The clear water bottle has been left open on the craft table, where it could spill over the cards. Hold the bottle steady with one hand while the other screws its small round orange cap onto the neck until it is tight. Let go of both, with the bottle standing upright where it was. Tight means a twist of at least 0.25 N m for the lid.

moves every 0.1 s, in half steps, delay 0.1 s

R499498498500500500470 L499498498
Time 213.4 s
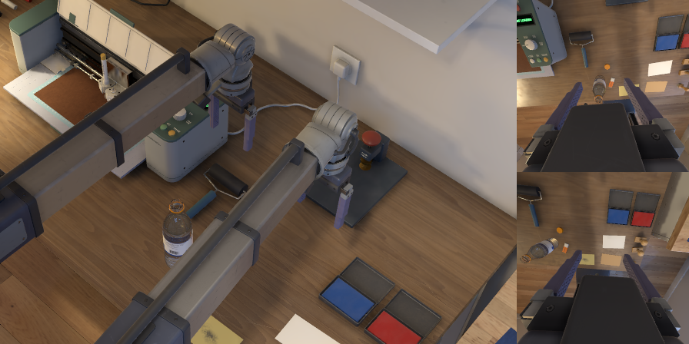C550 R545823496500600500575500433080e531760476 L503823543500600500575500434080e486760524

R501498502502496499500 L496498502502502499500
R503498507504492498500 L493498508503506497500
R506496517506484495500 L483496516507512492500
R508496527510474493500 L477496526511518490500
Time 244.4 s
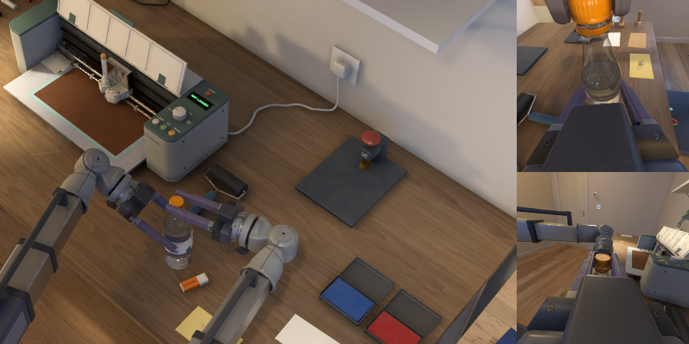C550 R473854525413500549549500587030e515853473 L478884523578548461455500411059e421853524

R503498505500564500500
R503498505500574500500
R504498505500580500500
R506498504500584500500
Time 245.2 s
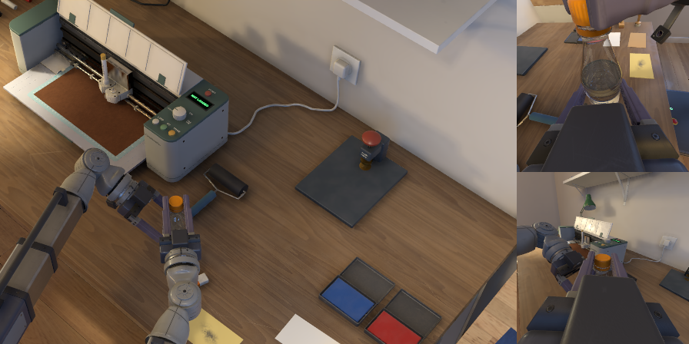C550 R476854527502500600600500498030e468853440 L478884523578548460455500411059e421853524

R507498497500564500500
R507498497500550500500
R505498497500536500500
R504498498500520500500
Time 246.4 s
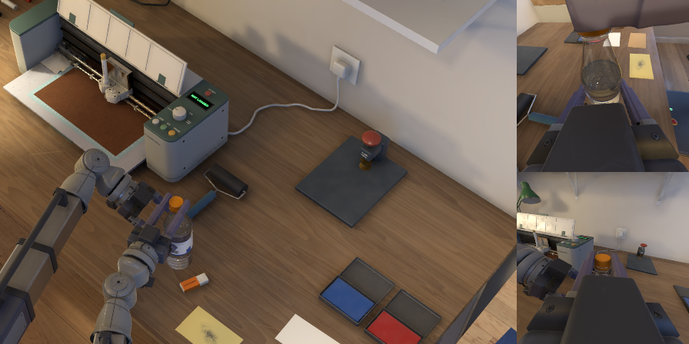C550 R477854527541500591591500459030e449853445 L478884523578548461455500411059e421853523

hold
R500496500502500499510
hold
hold
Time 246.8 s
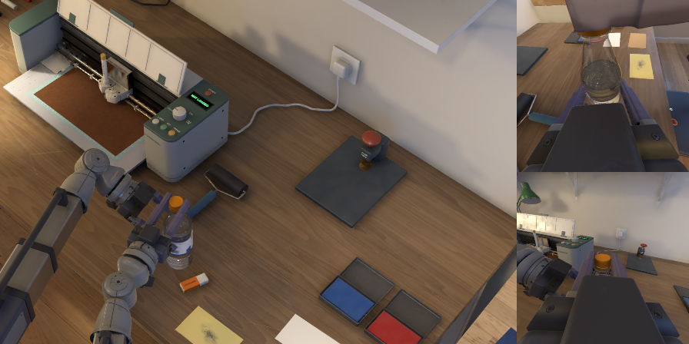C550 R477854527541500591591500459030e449853445 L478884523578548461455500411059e421853524

hold
hold
R501498497
hold
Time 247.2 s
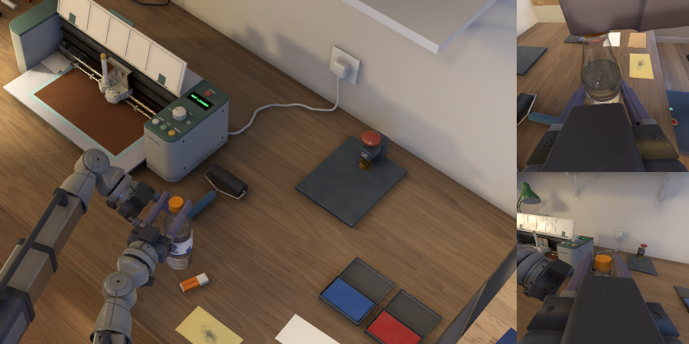C550 R477854527541500591591500459040e449853445 L478884523578549461455500411059e421853523

R499498498500490500500
R498498501500478500500
R498500501500460500500
R496498502500444500500
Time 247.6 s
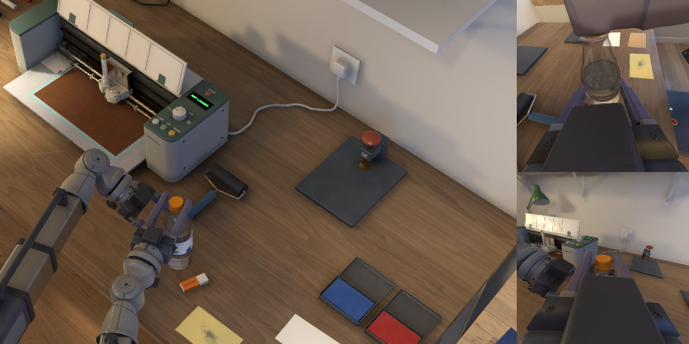C550 R476854527527500596596500473040e456853442 L478884523578549461455500411059e421853523

R495496498502428499500
R492498497500420500500
R492498497500414500500
R489498496500412500500
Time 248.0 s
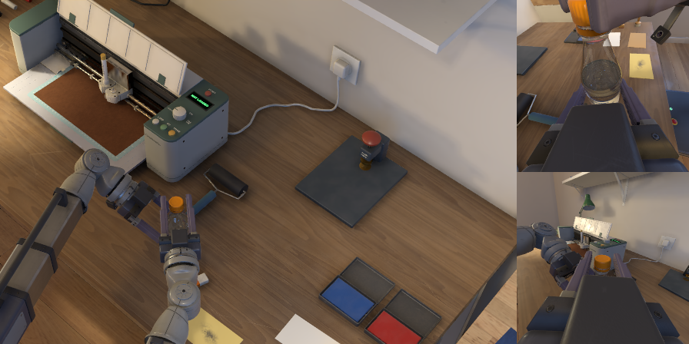C550 R475854527474500597597500526040e481853444 L478884523578549461455500411059e421853523

R491498495500410500500
R492498493500408500500
R497498493500414500500
R497496493500424500500
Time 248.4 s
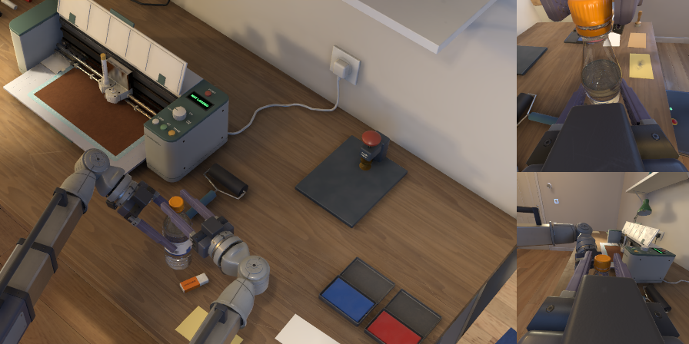C550 R473854526423500564564500577040e509853464 L478884523578549461455500411059e421853523

R497496493501438502500
R497498495500456500483
R498498496500474500500
hold
